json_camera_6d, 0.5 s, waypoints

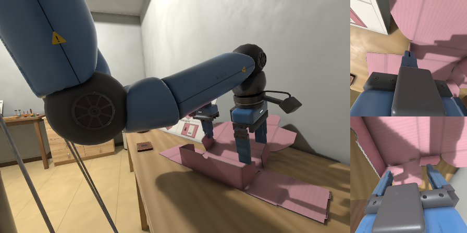R 210 84 419, 24 92 32, 71 -39 59, 93. L 138 72 636, 24 92 31, 66 7 -74, 2. Base. Camera 264, -7 -98 -18
{"right": {"position": [0.210, 0.084, 0.419], "rotation": [-0.667, -0.089, 0.740, 0.706, -0.391, 0.590], "gripper": 0.093}, "left": {"position": [0.138, 0.072, 0.636], "rotation": [0.709, -0.383, 0.593, 0.663, 0.074, -0.745], "gripper": 0.002}, "base": [0.000, 0.000, 0.000]}

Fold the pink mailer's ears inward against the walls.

{"right": {"position": [0.210, 0.091, 0.419], "rotation": [-0.657, -0.090, 0.749, 0.712, -0.401, 0.577], "gripper": 0.094}, "left": {"position": [0.119, 0.079, 0.619], "rotation": [0.574, -0.697, 0.430, 0.660, 0.083, -0.747], "gripper": 0.000}, "base": [0.000, 0.000, 0.000]}
